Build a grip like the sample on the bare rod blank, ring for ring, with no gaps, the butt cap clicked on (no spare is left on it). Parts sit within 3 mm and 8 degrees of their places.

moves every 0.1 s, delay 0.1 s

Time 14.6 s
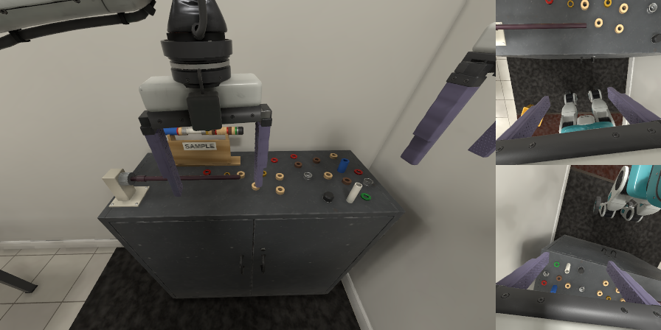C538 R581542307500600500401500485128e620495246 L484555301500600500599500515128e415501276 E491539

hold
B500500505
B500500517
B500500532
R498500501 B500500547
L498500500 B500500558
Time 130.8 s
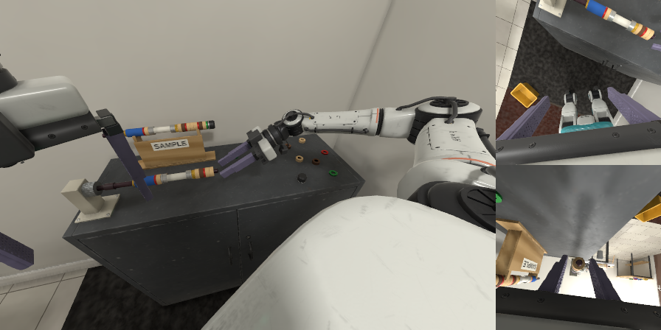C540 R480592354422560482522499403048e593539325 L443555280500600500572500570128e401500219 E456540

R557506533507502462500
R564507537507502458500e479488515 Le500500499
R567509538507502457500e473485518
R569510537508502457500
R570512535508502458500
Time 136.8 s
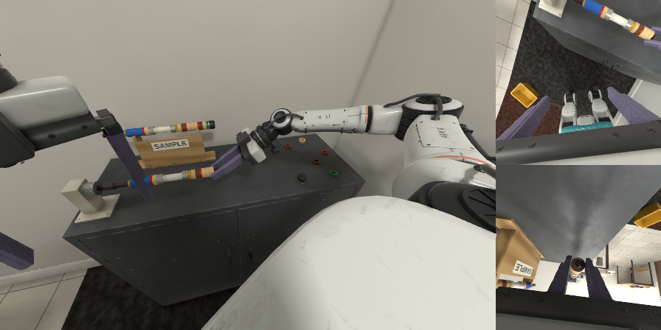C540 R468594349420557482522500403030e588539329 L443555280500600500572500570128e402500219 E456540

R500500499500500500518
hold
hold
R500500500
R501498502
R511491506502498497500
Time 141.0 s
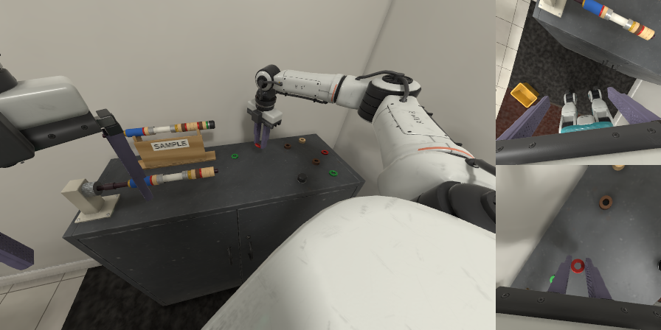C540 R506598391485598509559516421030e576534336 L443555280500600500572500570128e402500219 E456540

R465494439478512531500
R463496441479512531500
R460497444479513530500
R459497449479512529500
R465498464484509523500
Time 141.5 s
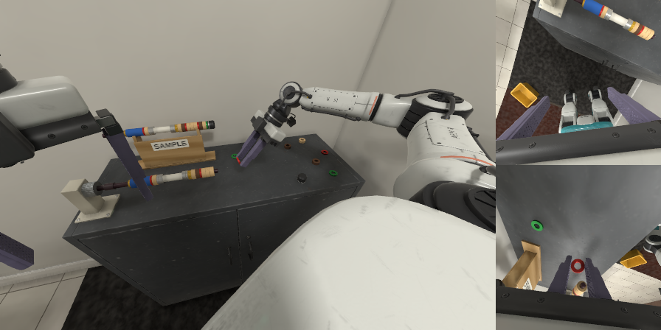C540 R486595359434573484531507405030e592539326 L443555280500600500572500570128e401500219 E456540

R474500480490506515500
R486501491495503507500
hold
hold
R500501500
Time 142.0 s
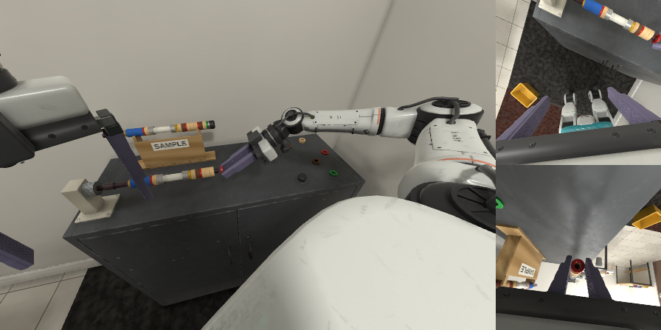C540 R477595351420557481523500403030e593540325 L443555280500600500572500570128e402500219 E456540

hold
hold
R497500499
R494500499
R492500498
R492500498
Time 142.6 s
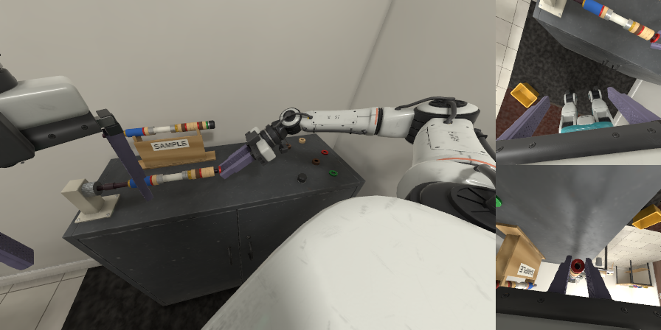C540 R474595350420558481523500403030e592540326 L443555280500600500572500570128e402500219 E456540

R489500497
R485500496
R490501497
R497501499500500500500
hold
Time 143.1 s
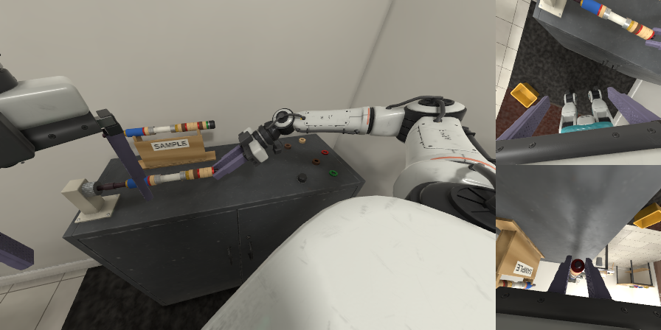C540 R470594349420557482523500403030e589540328 L443555280500600500572500570128e402500219 E456540

hold
hold
R500501500500500500519
hold
hold
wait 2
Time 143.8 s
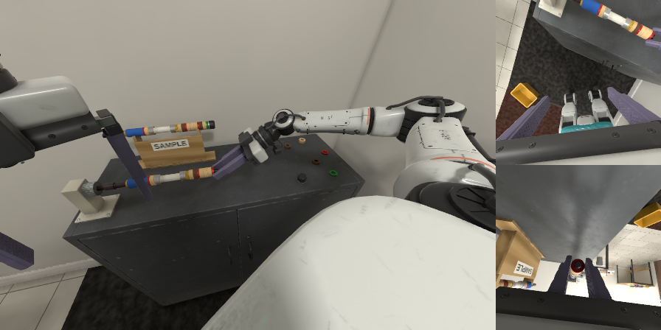C540 R470595349420557481523500403044e589540328 L443555280500600500572500570128e402500219 E456540

hold
R502498501501500499500
R511495507503499493500
R522492515505498486500
R534493528509496478500
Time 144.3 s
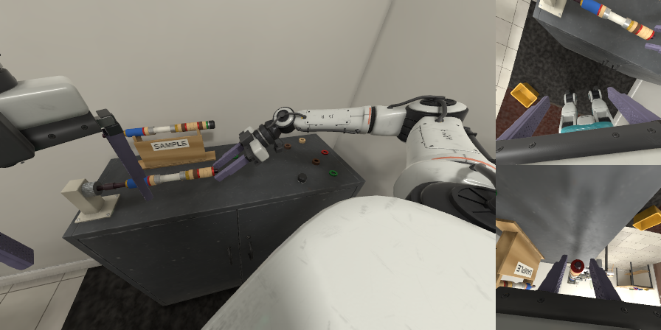C540 R473593351425563482524501403049e589539328 L443555280500600500572500570128e402500219 E456540

R544498539512495471500
R549502545512495469500
R550504546512495469500
R549506546512495470500e475489513
R549508546512495471500e475488512
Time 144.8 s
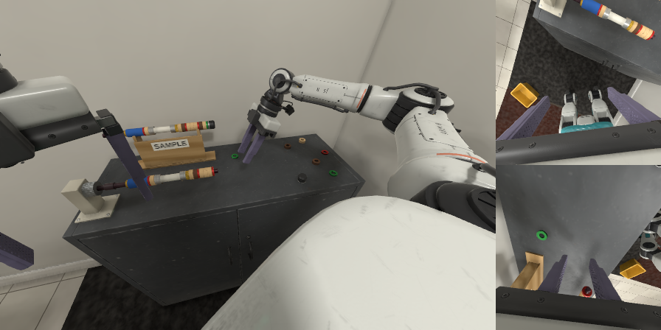C540 R498593373468595495535506406049e579535334 L443555280500600500572500570128e402500219 E456540

R549509547512496471500
R549510546512496472500
R549511545512495472500
R549513544511495472500
R549514543511495473500
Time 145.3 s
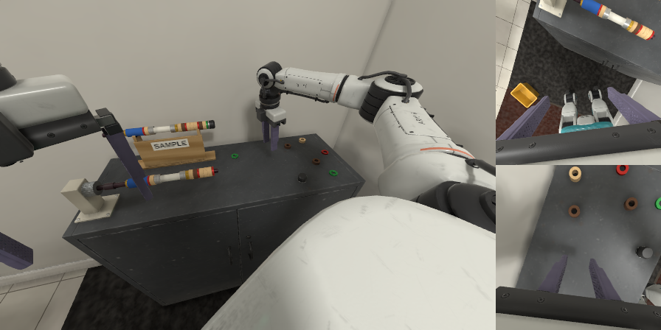C540 R525599398520597515545504411049e567533339 L443554280500600500572500570128e402500219 E456540

R547514540511495475500
R537512530508496482500
R525509520505498489500
R514505510
R504502503
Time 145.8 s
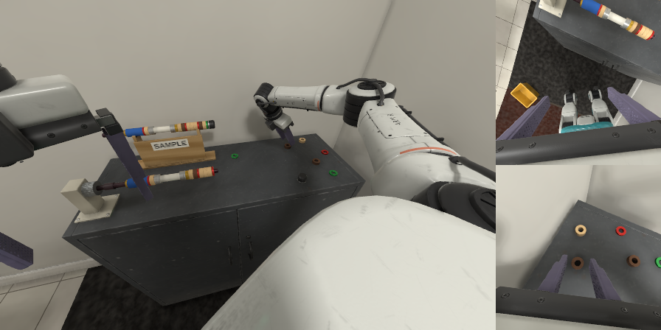C540 R545605414549582529551500414049e562536341 L443554280500600500572500570128e402500219 E456540

hold
hold
hold
hold
R501510500
R501518500
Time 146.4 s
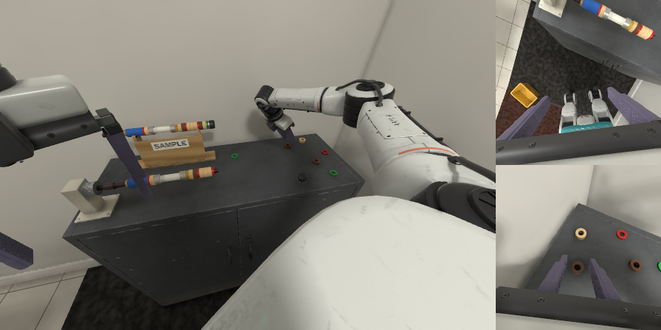C540 R545605415549582529551500414049e562536341 L443554280500600500572500570128e402500219 E456540

R500517500e496503501
R499511500500500500460e497500500
R499505500500500500460
R500501500500500500460
hold
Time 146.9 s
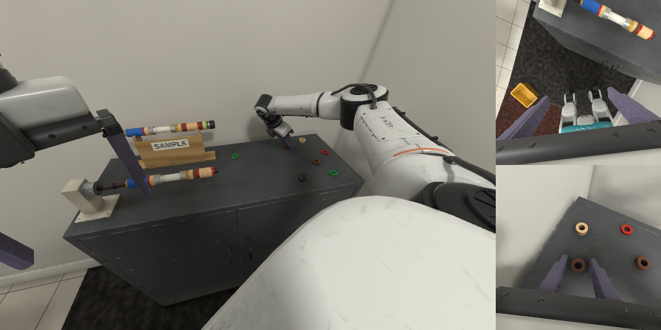C540 R545612415549582529551500414037e561537341 L443555280500600500572500570128e402500219 E456540

R501501500500500500471
hold
hold
hold
R496490495497501505500
R489478487495502512500
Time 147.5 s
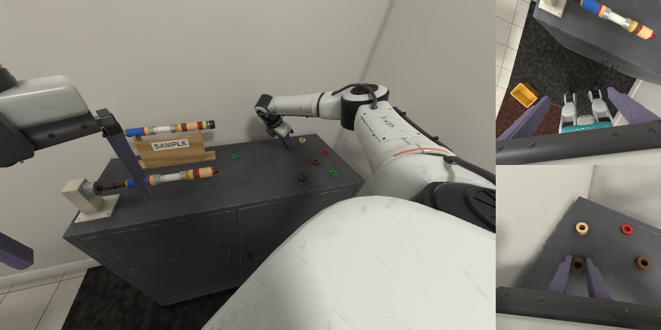C540 R545610414547584528551500414030e562537341 L443555280500600500572500570128e402500219 E456540

R476474474492503521500
R466477462489504527500
R459482456487505530500
R456486453487505530500
R454490453487505529500
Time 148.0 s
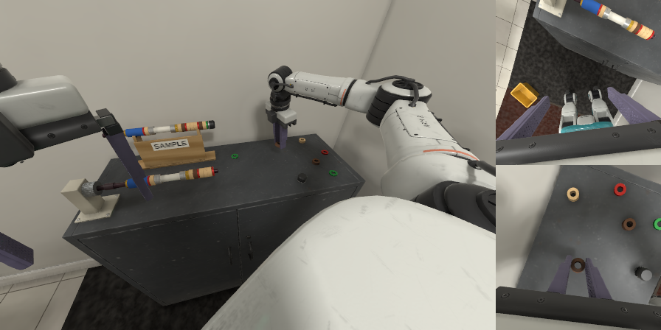C540 R526599394502600509542507410030e578534335 L443555280500600500572500570128e402500219 E456540

R454492453487505528500
R453494453488504528500
R452495453488504528500
R452496455488505527500
R452497456488505527500
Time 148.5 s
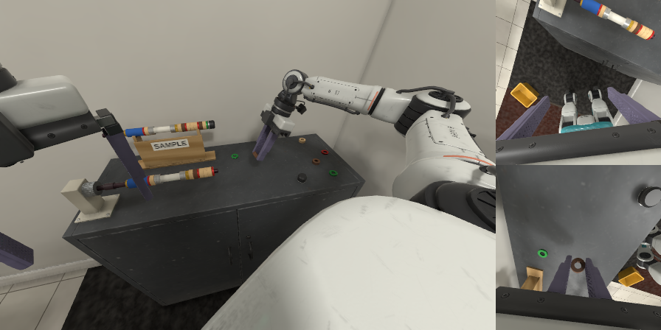C540 R500595368453588490531506405030e590538328 L443555280500600500572500570128e401500219 E456540

R450498458488504528500
R451498462489504527500
R460499473492504521500
R472500484495503514500
R485501492497501507500
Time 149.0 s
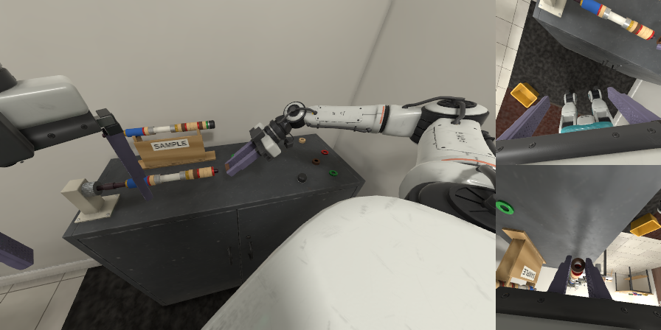C540 R478594351421559482523501403030e594540325 L443555280500600500572500570128e402500219 E456540

hold
hold
hold
R497500500
R493500499
R492500499
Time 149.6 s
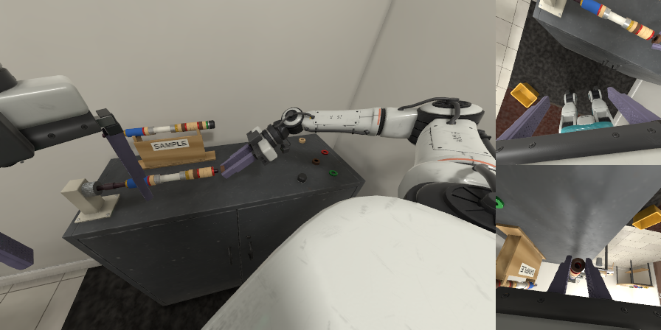C540 R476594350420557482523500403030e592540326 L443555280500600500572500570128e402500219 E456540

R492500498
R486500497
R480500495
R486501497
hold
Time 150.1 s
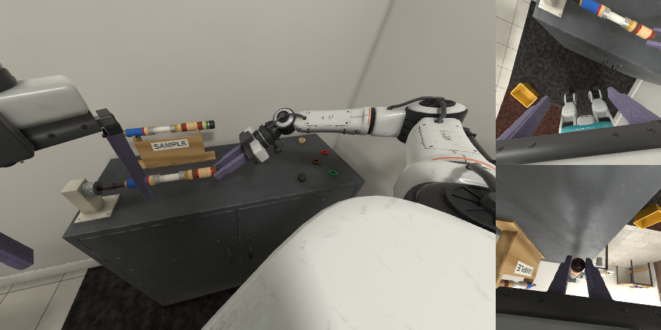C540 R469594349420558481523500403030e588541329 L443555280500600500572500570128e402500219 E456540

hold
hold
hold
hold
R500500500500500500518
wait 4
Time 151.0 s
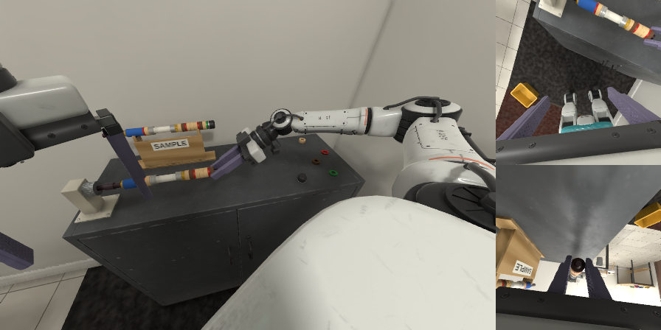C540 R468594349420557482523500403038e588541329 L443555280500600500572500570128e402500219 E456540

hold
R507497504
R519493510
R533492521500500499500
R545495531501499498500
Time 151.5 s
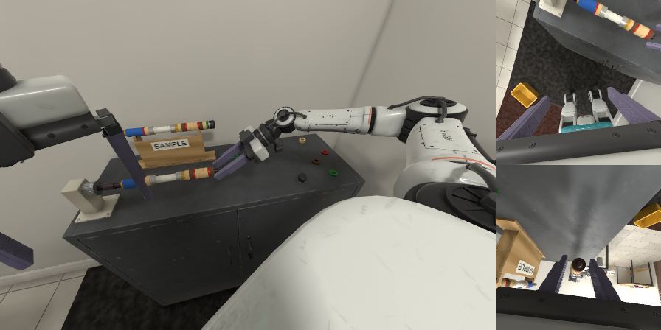C540 R474593352420558482523500403048e592540326 L443555280500600500572500570128e402500219 E456540

R552499537505497493500
R554502540510494486500
R555503542513491480500
R555506544515490476500
R556508545517489474500
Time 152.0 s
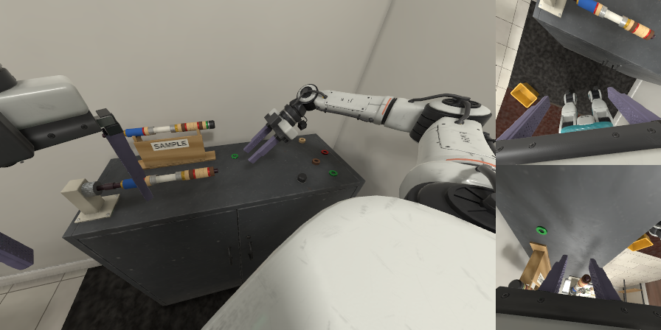C540 R503593373438577485534509406048e592539326 L443555280500600500572500570128e402500219 E456540

R557508546518489473500
R557508548519489472500
R556509549520488470500e486494509 Le500500500
R556510550521488470500
R556510550521487469500
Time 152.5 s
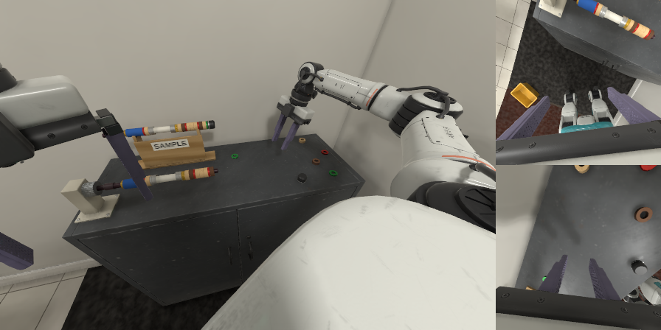C540 R535597399485599507560515421048e585537331 L443555280500600500572500570128e402500219 E456540

R555513550521487469500
R552513552522487469500
R544512546519489473500
R530510535513492482500
R516506522508495491500
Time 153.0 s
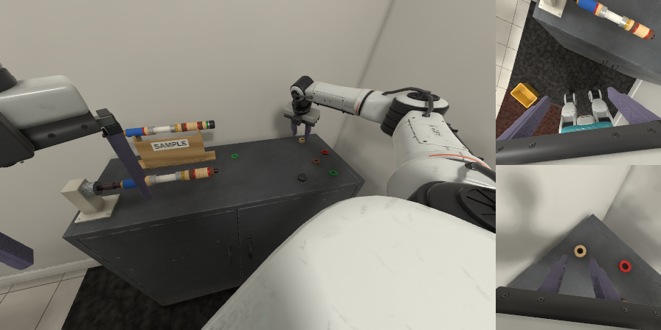C540 R562604424530586542580501440048e582539333 L443555280500600500572500570128e402500219 E456540

R505502510504498496500
hold
hold
hold
hold
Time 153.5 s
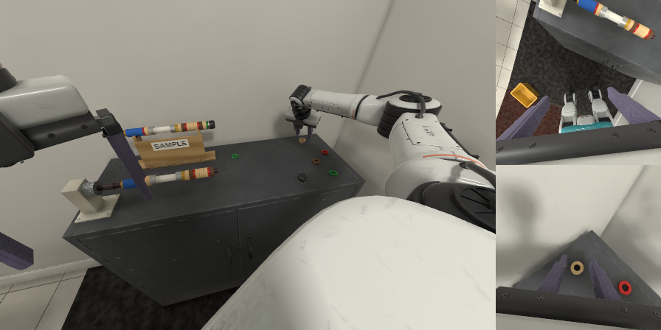C540 R565605428533582547582500442048e582540333 L443555280500600500572500570128e402500219 E456540

R500510500
R500518500
R500517500
R500511500500500500460
R500505500500500500460
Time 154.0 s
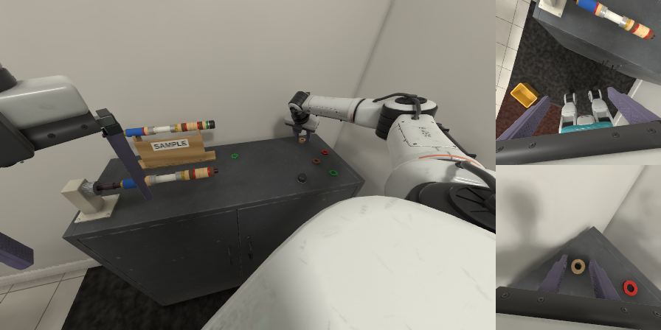C540 R565611428533582547582500442048e581541334 L443555280500600500572500570128e402500219 E456540

R500501500500500500460
hold
R501501499500500500465
hold
R501501500
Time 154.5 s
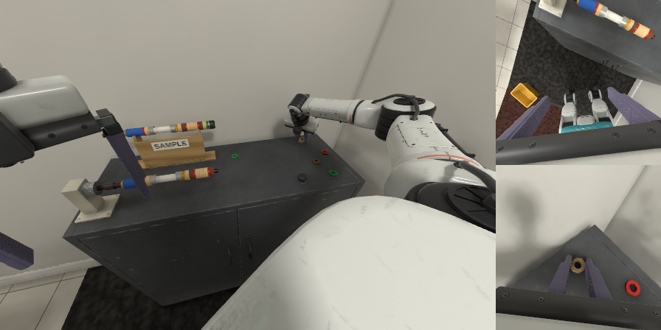C540 R565612428533582547582501443030e581541333 L443555280500600500572500570128e402500219 E456540

hold
hold
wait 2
R494490494
R486478486
R473474474499500501500
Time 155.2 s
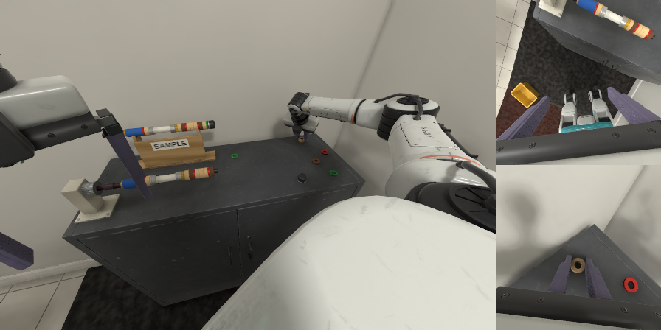C540 R562607425533582547582500443030e583540332 L443555280500600500572500570128e402500219 E456540

R462478463498501503500
R456484456493505509500e501492500 Le500500500
R453488453487508517500
R450490452484509522500
R449493452483510524500
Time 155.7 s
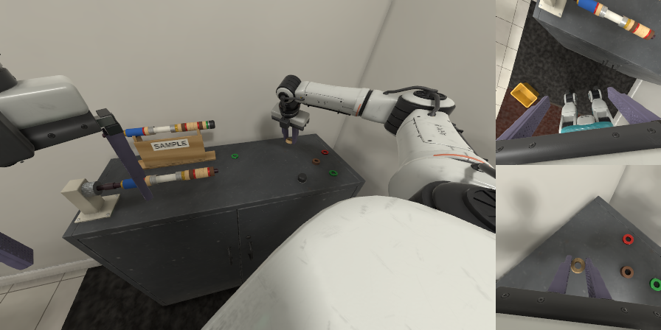C540 R538598401516593532575509434030e584537332 L443555280500600500572500570128e402500219 E456540

R447494451482511526500
R446495450481512527500
R446496451480512528500
R445496451480512529500
R444496452480512530500
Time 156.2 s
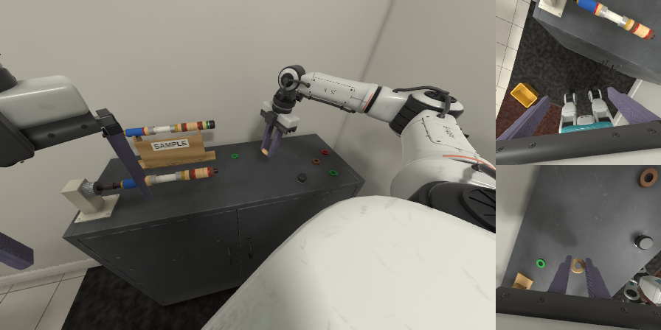C540 R509596374471596500551515416030e588538329 L443555280500600500572500570128e402500219 E456540

R444497453479512531500
R443498455478513532500
R445498460479513531500
R457497473484511524500
R471498485490507516500
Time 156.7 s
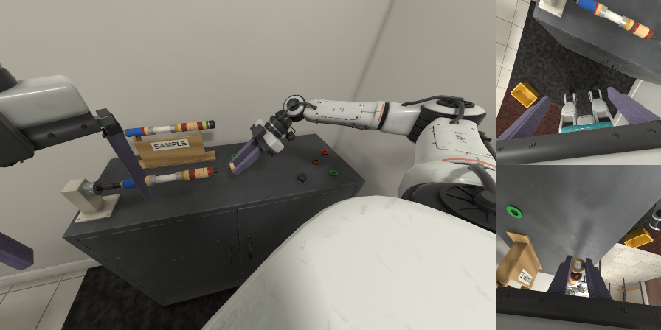C540 R481595352425564482526502403030e594540325 L443555280500600500572500570128e402500219 E456540

R485500493495504508500
R495501499
hold
hold
R496499499
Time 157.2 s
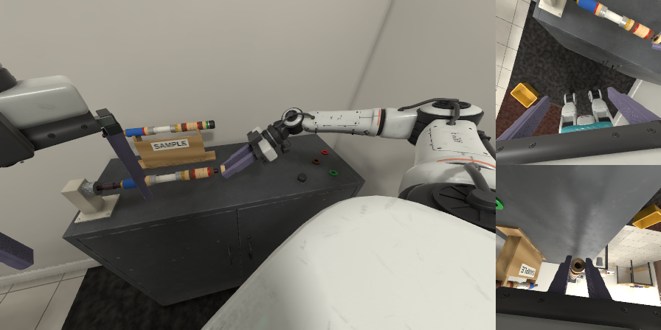C540 R477595351420557482522500402030e593540325 L443555280500600500572500570128e402500219 E456540

R493499498
R493500499
R492500499
R486500497
R481500495
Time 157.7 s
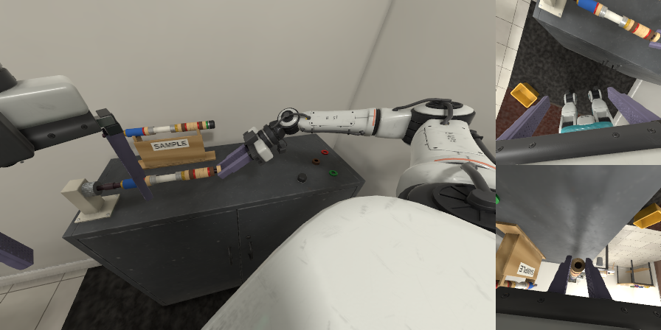C540 R472594350420557482522500402030e590541327 L443554280500600500572500570128e401500219 E456540

R486500497
hold
hold
hold
R500500500500500500518
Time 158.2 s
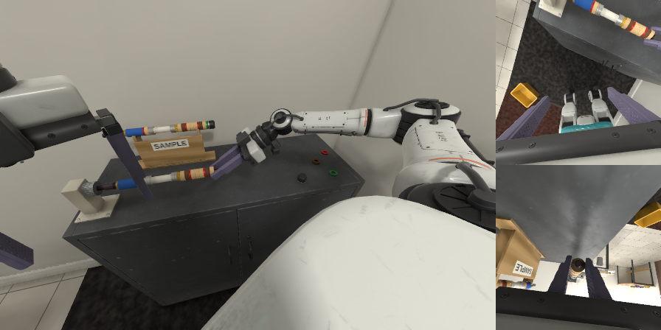C540 R468594349420557482522500402030e588542329 L443555280500600500572500570128e402500219 E456540

hold
hold
hold
R501498500501499499500
R505489504504496496500
